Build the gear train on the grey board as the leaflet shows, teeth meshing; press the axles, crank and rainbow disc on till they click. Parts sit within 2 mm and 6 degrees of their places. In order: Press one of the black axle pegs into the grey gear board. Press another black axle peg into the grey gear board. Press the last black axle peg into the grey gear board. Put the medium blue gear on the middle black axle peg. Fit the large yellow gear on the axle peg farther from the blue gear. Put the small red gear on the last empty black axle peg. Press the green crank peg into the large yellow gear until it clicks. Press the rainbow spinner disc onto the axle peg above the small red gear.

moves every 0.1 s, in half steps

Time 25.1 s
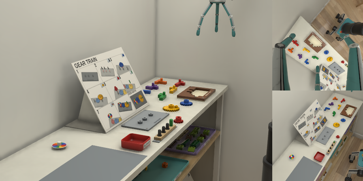C516 R598576784500600500481500402175t500404700i583548700m417548700e665444789

R501498496
B500502501
B502507502
B504515504
B505523505
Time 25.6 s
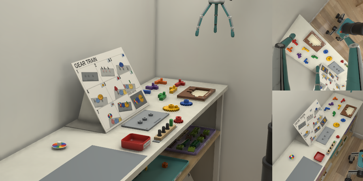C516 R596576781500600499481499402175t500404700i583548700m417548700e663443787

B506530507
B508537510
B510543512
B511549513
B512554514
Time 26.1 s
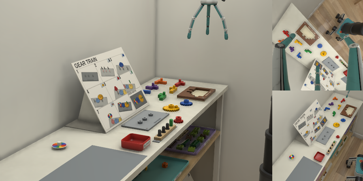C516 R583576757500600500485500401175t500404700i583548700m417548700e650443768

B513560516
B514564517
B515567518
B515570518
B515572519
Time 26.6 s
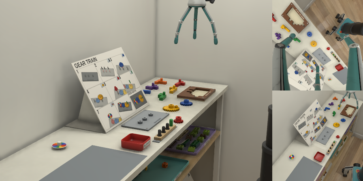C516 R564576720500600500491500400175t500404700i583548700m417548700e631443736

B516573519
B516574520
B516574519
B515572519
B515570518
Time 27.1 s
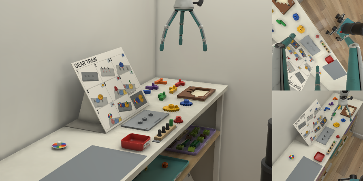C516 R545575677500600500498500400175t500404700i583548700m417548700e612443698

B514568518
B514564517
R502498501 B513559516
B512554515
B511549513
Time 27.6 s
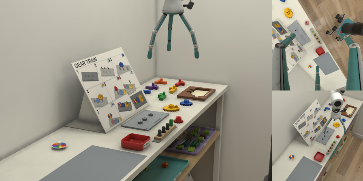C516 R532575642500600500504500400175t500404700i583548700m417548700e598444666

B510543511
B508537510
B506530508
B505523506
B504515504
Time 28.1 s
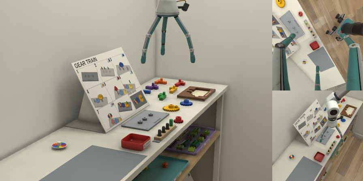C516 R527575623500600500507500400175t500404700i583548700m417548700e591444647

B502507502
hold
hold
hold
hold
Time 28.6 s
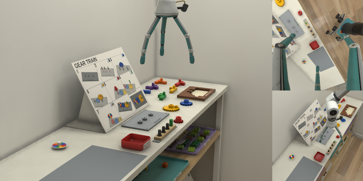C516 R526576623500600500507500400175t500404700i583548700m417548700e590444646

hold
hold
hold
hold
hold
R503506505t500501500i499500500m501500500
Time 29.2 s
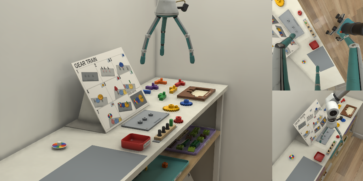C516 R526576622500600500507500400175t500404700i583548700m417548700e590444645

R501514511t500507500i494497500m506497500
R502524515t500512500i490494500m510494500
R500530515t500511500i490494500m510494500
R500534513t500511500i491494500m509494500
R502536509t500511500i491494500m509494500
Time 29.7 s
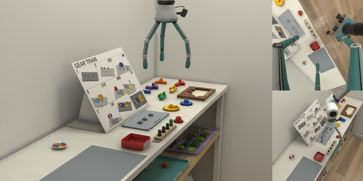C516 R526581625500600500507500400147t500420700i569540700m431540700e587446647

R502536507t500511500i491495500m509495500
R502536507t500511500i490495500m510495500
R502538507t500511500i490495500m510495500
R501538504t500511500i490495500m510495500
R501538504t500511500i490494500m510494500
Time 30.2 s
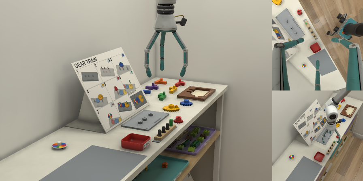C516 R526589627500600500507500400112t500438700i554532700m446532700e583450649

R501536504t500511500i490494500m510494500
R501536502t500511500i490494500m510494500
R503538503t500511500i490494500m510494500
R503538503t500512500i490494500m510494500
R501538502t500512500i490494500m510494500
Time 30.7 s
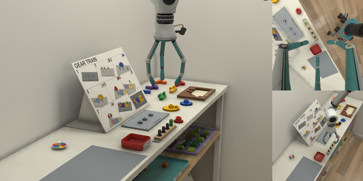C516 R526598628500600500507500400075t500457700i538522700m462522700e578455651

R501536504t500512500i490494500m510494500
R501536502t500512500i489494500m511494500
R501538502t500513500i489494500m511494500
R501538502t500513500i489494500m511494500
R501538502t500506500i489493500m511493500
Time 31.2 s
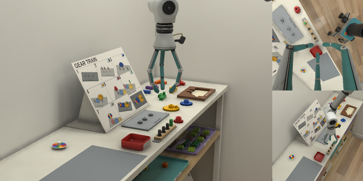C516 R526606629500600500507500400036t500477700i522513700m478513700e573460652

R501536502t500506500i495497500m505497500
R503536503t500502500
R501536502t500507498i495497498m505497498
R501538502t500501500i498499500m502499500
R502538501
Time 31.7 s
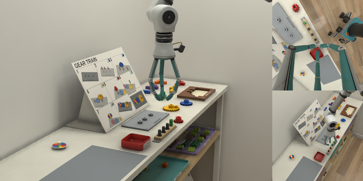C516 R525614630500600500507500400022t500483699i515509699m485509699e569466654

R502538501
R502538501
R501538502
R502538501
R503538503
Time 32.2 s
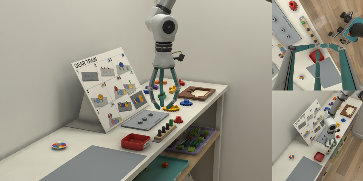C516 R525622631500600500507500400024t500481700i516509700m484509700e564472655

R501536502
R504536501
R502534501
R502524501
R501512498
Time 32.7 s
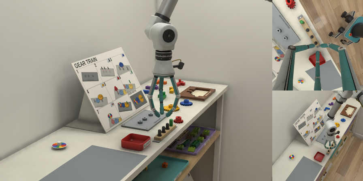C516 R525629632500600500507500400024t500481700i516509700m484509700e561478656

hold
hold
R503498497
R503498497500498500500
hold
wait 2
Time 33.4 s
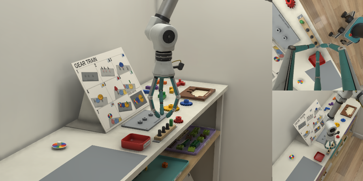C516 R525630632500600500508500400024t500481700i516509700m484509700e561478656

hold
hold
hold
R504496495
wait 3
R501508498
R498520499
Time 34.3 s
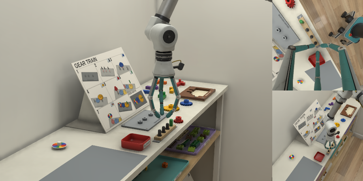C516 R525630631500600500508500400024t500481700i516509700m484509700e560478656

R493544502
R489562503
R491570502
R494566500
R498552499501500502500
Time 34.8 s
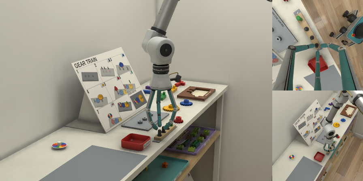C516 R523643632501600500508500400024t500481700i516509700m484509700e554488655

R501538498
R501522496
hold
hold
hold
R503498497
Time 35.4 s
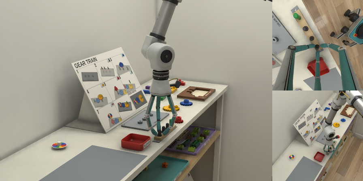C516 R523647632500600500508500400024t500481700i516509700m484509700e551492654

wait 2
R502498499t500506500i495497500m505497500
hold
Rt500506500i495497500m505497500
Rt500506500i495497500m505497500
Rt500506500i495497500m505497500
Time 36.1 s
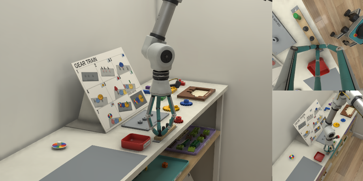C516 R523647632500600500508500400011t500489700i510506700m490506700e551492654

Rt500501500i495497500m505497500
Rt500505498i494497497m506497497
Rt500509496i489494495m510494495
Rt500510496m511494495
Ri489493495m511494495
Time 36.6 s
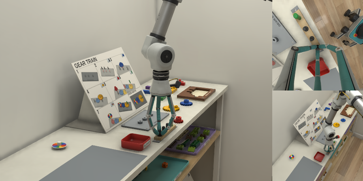C516 R523647632500600500508500400007t500491699i509505700m491505700e551492654

hold
Rt500508497
hold
hold
R503482497
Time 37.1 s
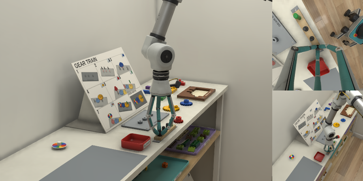C516 R523647632500600500508500400007t500491699i509505700m491505699e551492654

R502464499
R497438512
R490422528
R475430555
R466450580
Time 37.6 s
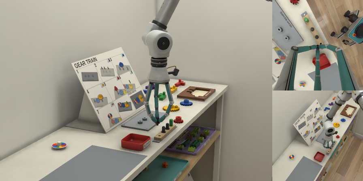C516 R520635638499600500508500400007t500491699i509505700m491505699e560486658

R455474604
R449488616
R446496622
R447502618
R456516600
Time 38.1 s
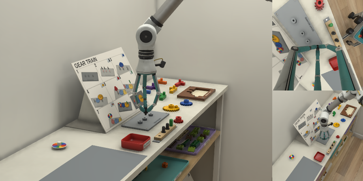C516 R510634659500600500508500400007t500491699i509505700m491505699e570494664

R467530578
R480538548
R490538526
R498526508
hold
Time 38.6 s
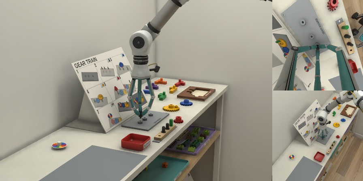C516 R506641671500600500508500400007t500491699i509505700m491505699e566501663

R503502497
hold
R503498497
hold
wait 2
R504500499494500498500e483504493
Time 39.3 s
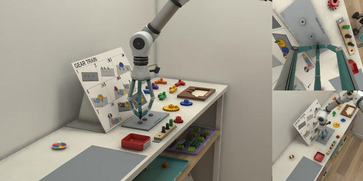C516 R505642670500600500508500400007t500491699i509505700m491505699e565501663

R501504502488500499500e468502487
R499506504t500507498i488494495e459498482
R497506503494500500500e456494479
R501506496e448486472
R505506497e444486469
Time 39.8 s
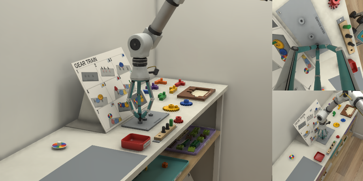C516 R505644671501600494508494401007t500490699i509505700m491505699e558499659

R504502499e450488471
R504500501e463492477
Re481502488
hold
hold
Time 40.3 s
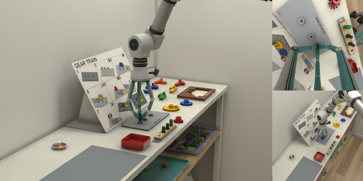C516 R505644671501600495508495401007t500490699i508505699m491505699e550495654

hold
hold
R502496499
R502490499
R502484499
R503478497
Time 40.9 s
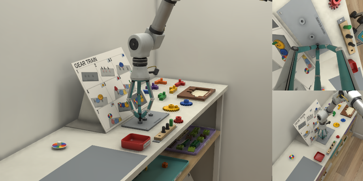C516 R505644671501600495508495401007t500490699i508505699m491505699e551494654

R504478495
R503482497
Rt500508497i490493495
hold
hold
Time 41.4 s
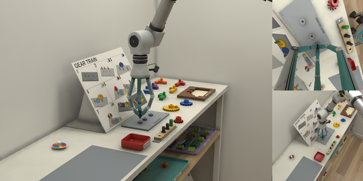C516 R505641671501600495508495401007t500490699i509505699m491505699e551492654

R503496497
hold
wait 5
Re500512500
R502494499e502512501
Re504514499
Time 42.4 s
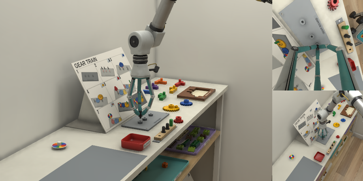C516 R505641671501600495508495400007t500490699i509505699m491505699e551492654

Re508514500
Re508518500
Re510518501
Re510518501
R503496497501500498500e511520499
